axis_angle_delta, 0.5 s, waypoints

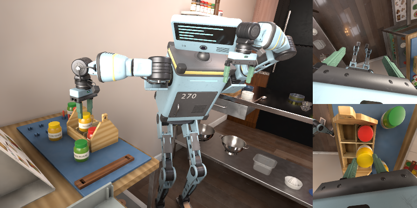R 296 -625 145, 0 0 -100, 74 -67 0, 45. L 405 29 332, 0 0 -100, 0 -100 0, 110. Base. Camera 1183 -574 529, -90 27 -35, 26 96 8

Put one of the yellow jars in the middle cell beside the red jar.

right position: 0.0 0.0 -4.6; rotation: -0.42 0.56 -0.72 0.1; gripper: 3.5
left position: 0.0 0.0 0.0
base: 0.0 0.0 0.0
